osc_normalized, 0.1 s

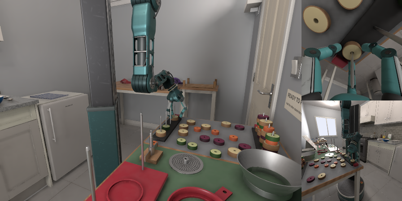R 265 161 901, 0 0 -100, -93 38 0, 54, tips 0 -36 152, 30 17 152, -30 17 152. Base. Camera -15 -737 1231, 14 96 -25, 99 -15 -2

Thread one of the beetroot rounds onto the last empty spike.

[0.046, -0.037, 0.104, 0.001, 0.000, -0.038, 0.18, 0.000, 0.000, 0.000, 0.000, 0.000, 0.000, 0.001, -0.002, 0.006, 0.000, 0.000, 0.000]
